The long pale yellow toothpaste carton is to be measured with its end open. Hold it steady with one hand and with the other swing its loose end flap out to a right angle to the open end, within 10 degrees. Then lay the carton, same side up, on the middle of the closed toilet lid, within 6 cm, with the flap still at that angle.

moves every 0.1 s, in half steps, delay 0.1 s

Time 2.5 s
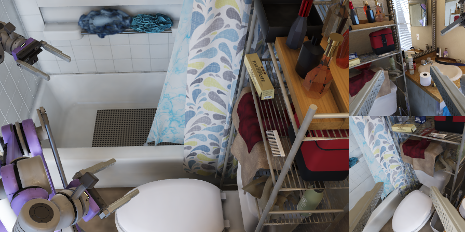C551 R466685355551551569563532429080e390698391 L408682444586510449449502414080e338692375

hold
R513500494498498499500
R535498488497494497500
R561494481498490495500
R587492477497488492500
R603496479496488490500
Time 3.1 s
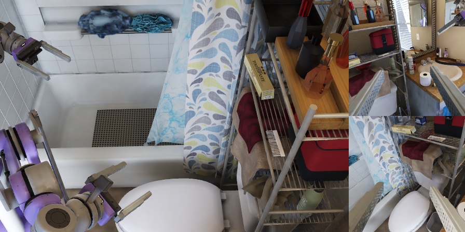C551 R475684352549551571568529432080e389694384 L408682444586510449449502414080e338692375

R608500487496486488500
R610504501496486488500
R611508512496488488500
R609512524498488488500
R604516535498488488500
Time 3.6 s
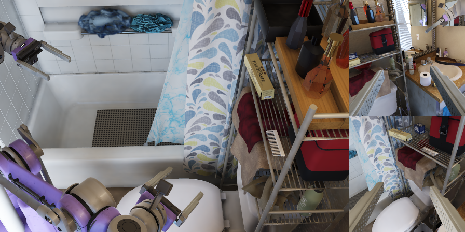C551 R504685352544549575578520441080e397687364 L408682444586510449449502414080e338692375

R600518546499490491500
R596520556499490491500
R589522564502490490500
R583522572502490490500
R576524578502490490500
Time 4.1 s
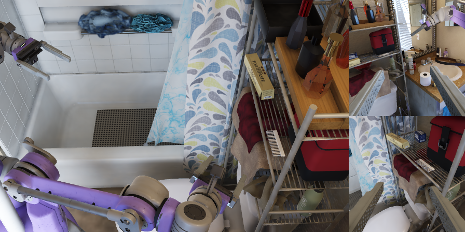C551 R529691366539546580586513450080e411685354 L408682444586510449449502414080e338692375

R570526584501490492500
R561526589503492493500
R555524595503492493500
R547524598503492493500
R542526601503492493500
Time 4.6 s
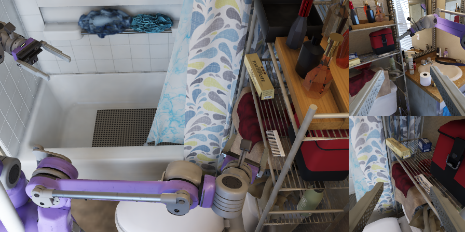C551 R547697390535542584591508459080e423687352 L408682444586510449449502414080e338692375

R534526602503492493500
R529526606505492493500
R521524610505492493500
R514524609504492495500
R506524608504492495500
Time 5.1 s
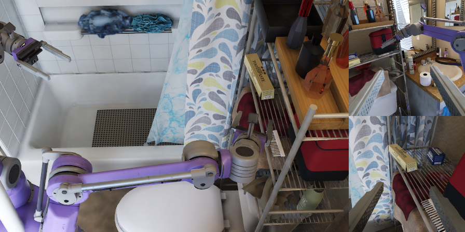C551 R554704418530537588594503466080e432690355 L408682444586510449449502414080e338692375

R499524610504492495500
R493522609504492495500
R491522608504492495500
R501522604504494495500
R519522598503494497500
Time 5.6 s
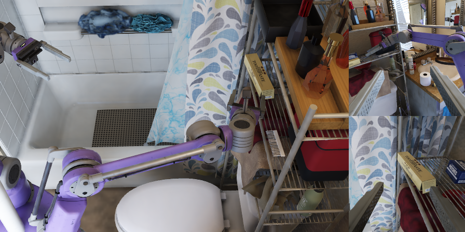C551 R554711448524533591597501474080e438693361 L408682444586510449449502414080e338692375

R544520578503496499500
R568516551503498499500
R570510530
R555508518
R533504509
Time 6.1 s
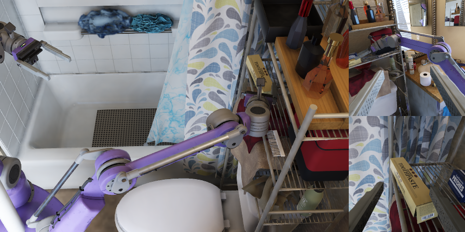C551 R568715463522531592597500477080e455706370 L409682444586510449449502414080e338692375

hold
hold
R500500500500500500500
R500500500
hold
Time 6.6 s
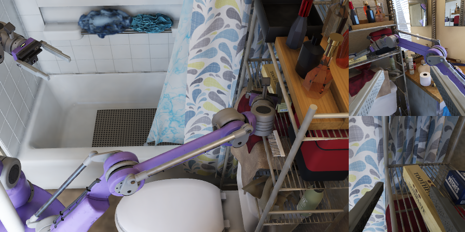C551 R571715464522531592597500476080e460711371 L408682444586510449449502414080e338692375

R512500496500504500500
R533502492497510501500
R555506487495516502500
R565512487495518502500
R553520496497514501500
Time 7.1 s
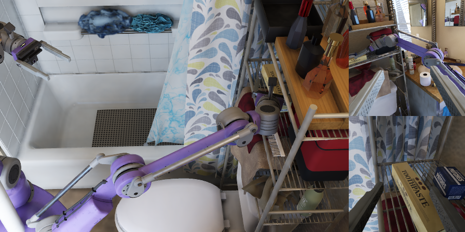C551 R579716462530534589595500469080e464715372 L408682444586510449449502414080e338692375

R528526505
R501522509500498500500
R481510505500492500497
R471506501500486500500
R468510500500482500500
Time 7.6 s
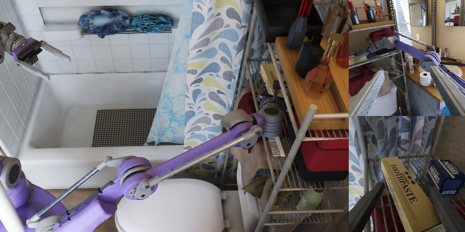C551 R581721463530534589595500468080e469721373 L408682444586510449449502414080e338692375

R468514500500482500497
R471516503499484502500
R479514504499490504497
R489514506500494504500
R495514507500496504497
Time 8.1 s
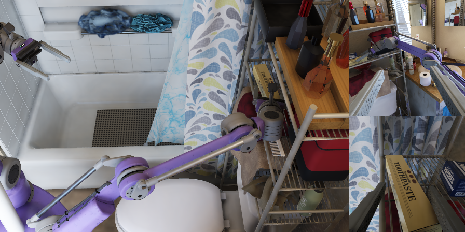C551 R575721462520534592598498480074e467718372 L408682444586510449449502414080e338692375

hold
R499512508501500507497
hold
R497512507502500505497
hold
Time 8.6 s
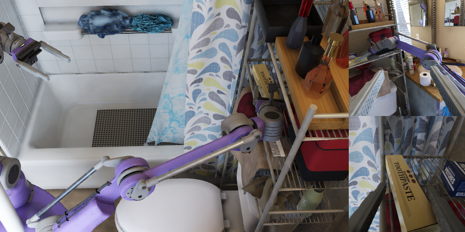C551 R575721462519534592598498480069e467718372 L408682444586510449449502414080e338692375

R497514507500498506497
hold
R499512508501500507497
hold
R499512508500500504497
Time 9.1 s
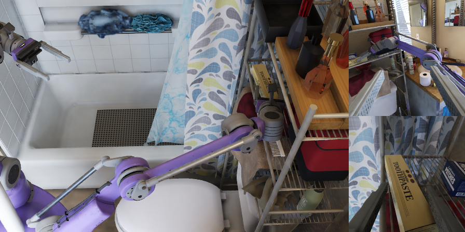C551 R575721462519534592598498480066e467718372 L408682444586510449449502414080e338692375

hold
R497512507502498505497
hold
R499512508500500506497
hold
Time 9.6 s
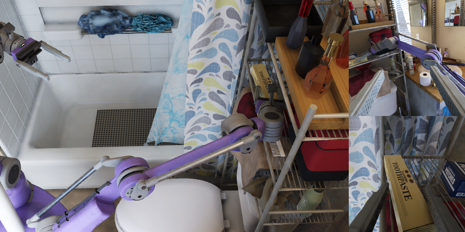C551 R575721462519534592598498480060e467718372 L408682444586510449449502414080e338692375

R499512508500498504497
hold
R499512508502500505497
hold
R499514508500500504500
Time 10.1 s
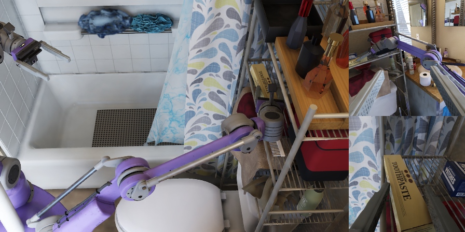C551 R575721462519534592598498480058e467719372 L408682444586510449449502414080e338692375

hold
hold
R500506504
R500500500500500504497
hold
R500500500500502504497
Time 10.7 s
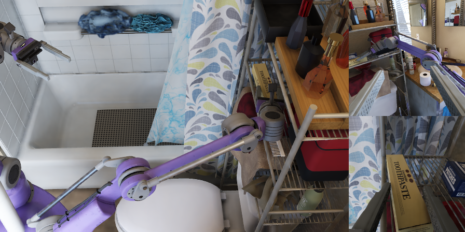C551 R575721462518534592598499481055e468719372 L408682444586510449449502414080e338692375

hold
R499502502502500501497
hold
R502502501500500500497
hold
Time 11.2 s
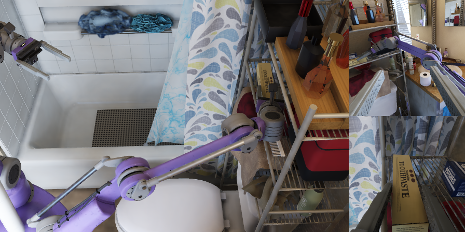C551 R575721462518534592598500481048e467718372 L408682444586510449449502414080e338692376

R500502500499500502497
hold
R500500500500500500497
hold
R500500500
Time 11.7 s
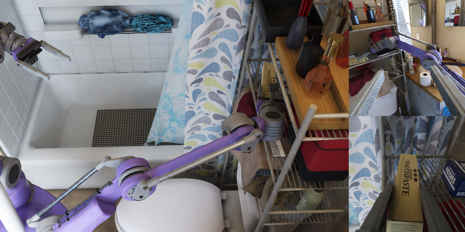C551 R575721462518534592598500481044e468719372 L408682444586510449449502414080e338692375

R494486493 L512510498502500501500
R484470485 L525524497506502500500
R458470481 L541540495513502501500
R430480481 L552552495514502501460
R408492483 L559562493516504502460
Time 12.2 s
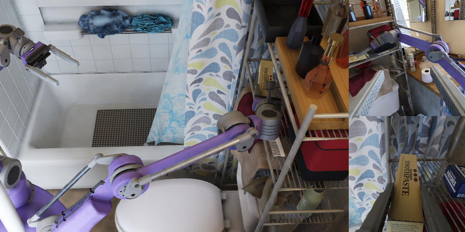C551 R569716459518534592598500481044e463713370 L415688444585514449448507415080e335691376

R396500484 L566568492521504502460
R394508485499500504500 L572570492521504502460
R395514484499502508500 L574570493521504502460
R400522481498506516500 L573572495521502502464
R404530481497508525500 L571572494521502502500
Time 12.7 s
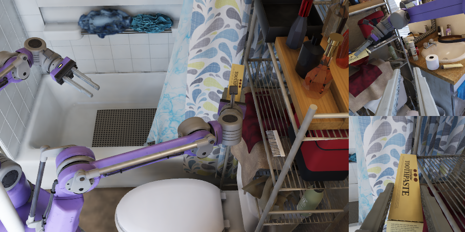C551 R541717455519535592598504479044e434692363 L434706441582524448443521420014e327689385

R411538480494510530500 L572572492520504504500
R423540478496514533500 L574572493522504504500
R431542479495514535500 L573570495521502502500
R430542481495512535500 L569568493521502502500
R430542481495512535500 L568564491518502503500
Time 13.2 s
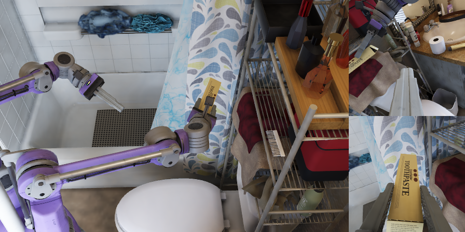C551 R521726450518542589591527468044e414686356 L451723439580534450440533427000e328686398

R431542479497514535500 L565556489514502501500
R433540480497514533500 L560548485511502500500
R435538480496512533500 L554538478
R446530485496510526500 L544528477504500501500
R461522489497508518500 L533520481
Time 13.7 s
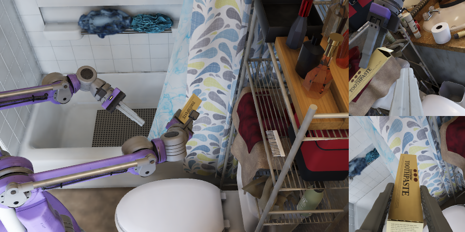C551 R503737444515550585573552456044e400685350 L468737435579540452439541433000e336685409

R479512494498504510500 L522512487
R493506497
R498502499499498502500
hold
hold
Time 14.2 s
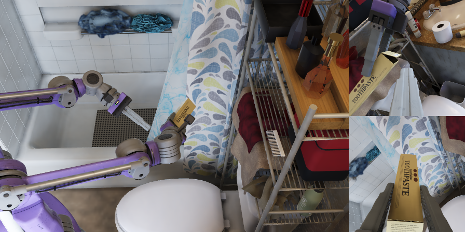C551 R497740443513553584567558453044e397685349 L473740432578541453438541433000e339685411

L510506496
L524516488
L535522484
L540524481500498500500
L539518483
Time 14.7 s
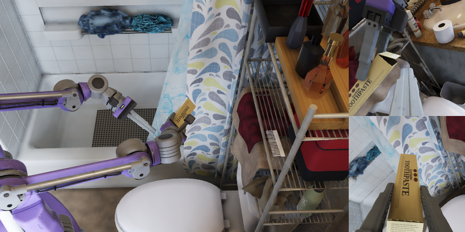C551 R497740443512553584567558453044e397685349 L477742430578541453438541433000e342685413

L530504488
L521492491
L513484488
L510480487
L508478486
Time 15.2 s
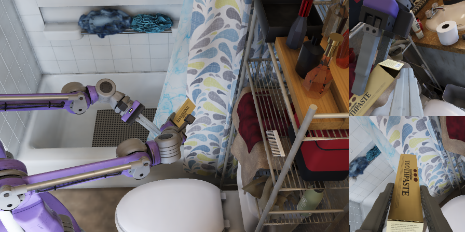C551 R497740443512553584567558453044e397685349 L485742426579541454439541432000e346685415

L508478486
L511480489
L510482496
L509484499
L501484503
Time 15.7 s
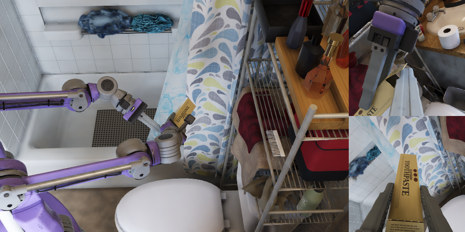C551 R497740443512553584567558453044e397685349 L487737424579541454439541432000e345685415

L491482505
L478484513
L462492519
L456498519
L459500516
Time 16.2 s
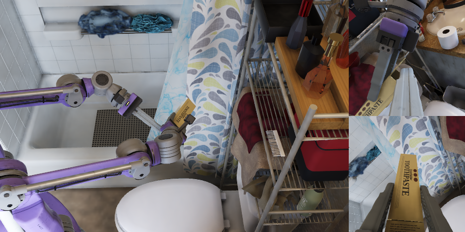C551 R497740443512553584567558453044e397685349 L482734427579541454439541432000e342685413

R500500500500502500500 L473500509
L488500504
hold
hold
R499500502501500498500 L499500502
R501500507504504495500 L484492509
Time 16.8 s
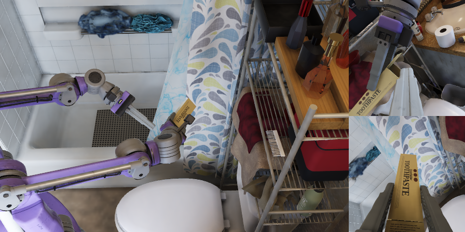C551 R497740443513553584567558453044e397685349 L477734429579540454439541432000e338685411

R503500514509508488500 L464482520
R504500521514512482500 L444472533
R507500525516518476500 L426464544
R510498523519522475500 L416462548497494503500
R514496519519524475500 L413466549491490507540
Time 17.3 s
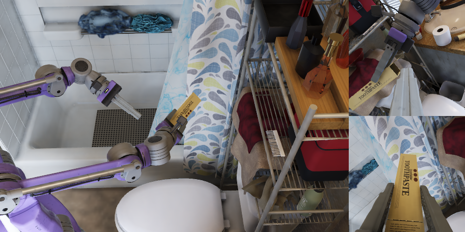C551 R499740448530541586570553451044e394686346 L463727437579541454439541432000e332685406

R518496514518526477500 L412472547485484511540
R522496509515528478500 L414476548481478514540
R525498503514530480500 L418480545479474515540
R526500500514532482500 L420482543478474517540
R527504496512534486500 L421484542478474517534
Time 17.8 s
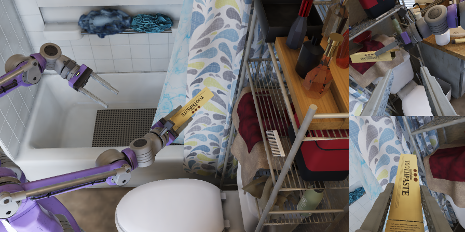C551 R504740450554521581567547443044e395686343 L442720448582543461448525418046e326688391

R531506493512534487500 L421486542478474517500
R532512491509536488500 L421486542478474517500
R532520489506538490500 L420486543480474518500
R530530488504538495500 L420486543480474518500
R528536490503538497500 L423484542478474517500
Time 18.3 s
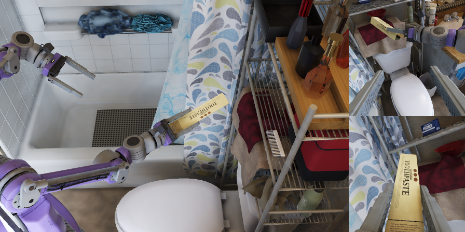C551 R512743448581505558549546426044e404685349 L419716460583550473470499405080e331690380

R523548492500538500500 L425486541478476517500
R517558496497540503500 L431488539481478516500
R509568499493540506500 L445490530484482513500
R503580503493538508500 L462494519490488509500
R494592504492536510500 L480498512496494505500
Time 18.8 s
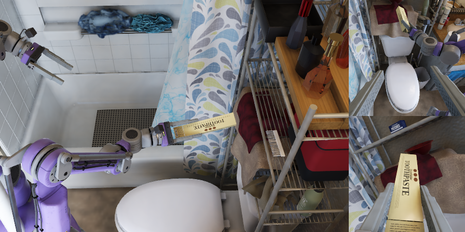C551 R517758447596508526520545413044e417688366 L401712469580556481490480402080e341690379

R484600507489536511500
R477606508488534513500
R471608508488532514500
R465608507488528514500
R460606508488524514500
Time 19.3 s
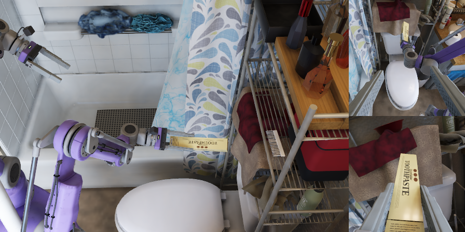C551 R511786449598518494488536408044e426701392 L400712470580557481492479402080e342690380

R457604504488522513500
R454604503488522513500
R452604500486520514500
R449602497486518514500
R447600494488518513500
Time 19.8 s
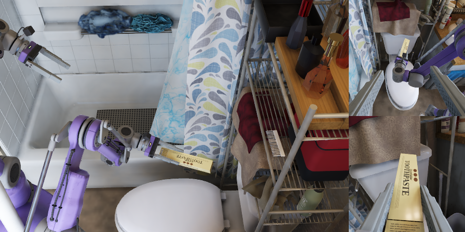C551 R499814449592527473467522408044e428719413 L400712470580557481492479402080e342690380

R445598493488518513500
R444598488488516513500
R443596486488514513500
R445594482488514513500
R448586484489514511500
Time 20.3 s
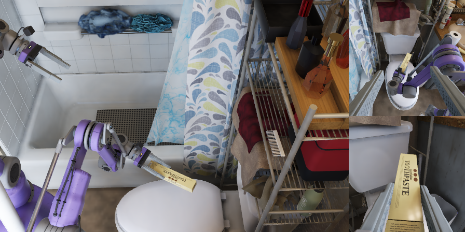C551 R484841447584533457452508413044e424740426 L400712470580557481492479402080e342690380

R458566485493510508500
R471544491495506507500
R487522495
R496506499499502502500
R500500500
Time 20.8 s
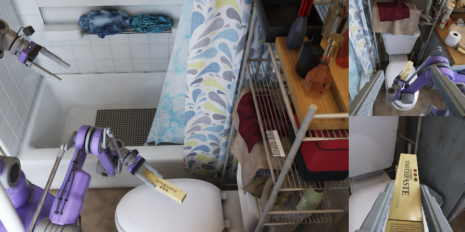C551 R476854444579535450446501416044e421753430 L400712470580557481492479402080e342690380

hold
hold
R497508497e500508496 L498508499e498506499
R496522494e496522490 L499520497497500501500e497516501
R494534493497500501500e496536483 L497534497e496528500
R497540497e496544479 L497540497e494538500
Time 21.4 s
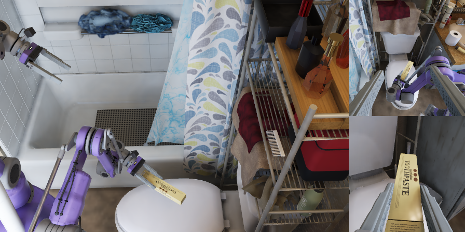C551 R475856443579535450446500416044e421756430 L400715471579558481492478403080e342691380

R500548500e497550481 L498548499e494542500
R503550503e498552484 L502550501e494542498
R505542504e497544486 L503544503e496540500
R503538503e499540487 L501540503e497540501
R502534501e498536488 L500534500e497540501
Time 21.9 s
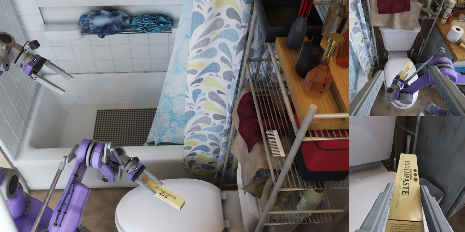C551 R475869443579535449446499416044e420769425 L400727470579558481492478403080e340702380

R502536501501500498500e497538490 L500536500e498540499
R501536503e499538493 L502536501e498538499
R501534503e499536493 L502534501e498536499
R502538501e500536494 L502536501e500538500
R502536501e500536496 L500536500e500536500
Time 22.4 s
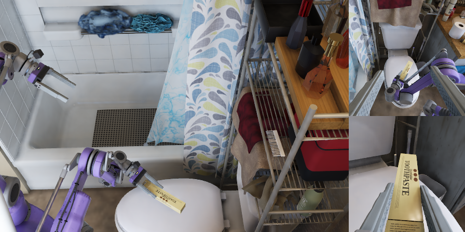C551 R475878443579534449446500416044e419779423 L400737470579558481492478403080e340712380

R501536503e500536496 L500538500e501536498
R499536502e500536496 L499538502e501536498
R500538500e499536497 L499538502e503538499
R502540501e501538498 L500538500e503538499
R502538501e501536498 L502538501e503538499
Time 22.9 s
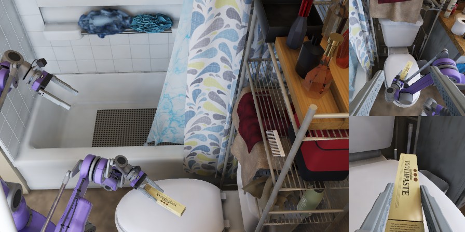C551 R476888444579534449446500416044e419789422 L400747470580557481492478403080e340722380

R500534500e501530498 L502534501503500499500e503538499
R500524500e501522496 L500526500e504536500
R500514500e501512496 L498514499e506530502
R500504500 Le504514501
hold
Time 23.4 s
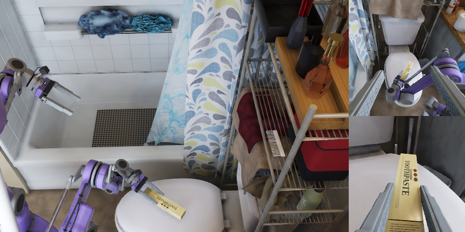C551 R476896444579534449446500416044e420797421 L400755470580557481492479402080e341731380

hold
hold
R500502500
R500512500
R500532500502500501500
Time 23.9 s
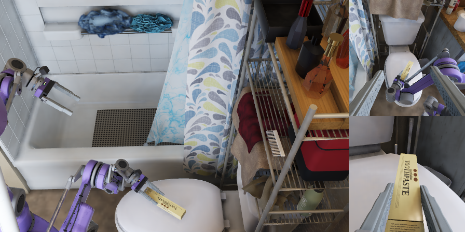C551 R476896444579534449446500416044e420797421 L400754470580557481492479403080e341731380

R500546500
R500548500
R499540502
R499528502
R500516500
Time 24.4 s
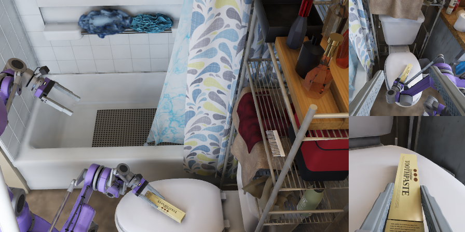C551 R476906444579535449446500416044e420806423 L400755470580557481492479403080e341731380

hold
hold
R500502500500500500536
hold
hold
hold
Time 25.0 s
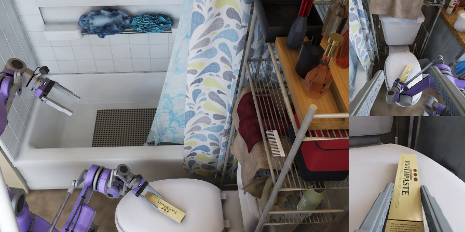C551 R476908444579535449446500416053e420808423 L400755470580557481492479403080e341731380

hold
hold
R497498501
R491488505
R480474512
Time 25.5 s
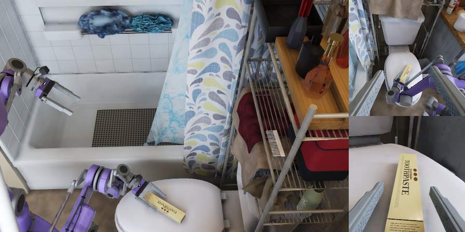C551 R476907444579535449446500416080e420808423 L400755470580557481492479403080e341731380

R468460522
R459450527
R454442529
R453440531
R456444530
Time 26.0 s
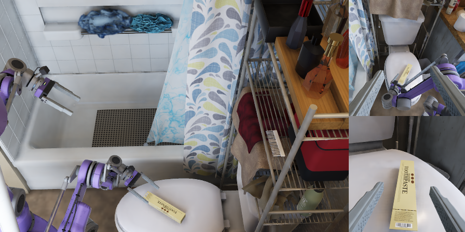C551 R466895450579535450446500416080e414799423 L400755470580557481492479403080e341731380

R460450525
R468460520
R479472515
R489486506
R497496501
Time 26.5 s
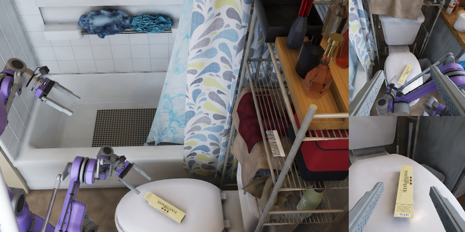C551 R457885456579535450446500416080e409791422 L400755470580557481492479403080e341731380

hold
hold
hold
hold
hold
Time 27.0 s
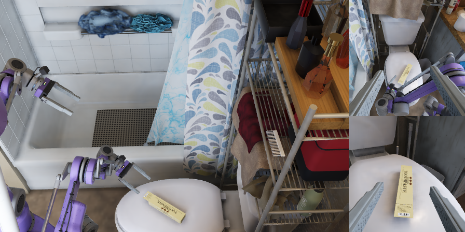C551 R457884456579535449446500416080e409791422 L400755470580557481492479403080e341731380

hold
hold
hold
hold
hold
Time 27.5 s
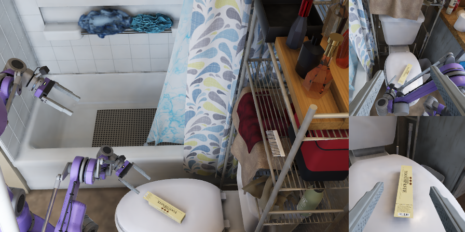C551 R457884456579535449446500416080e409791422 L400755470580557481492479403080e341731380

done
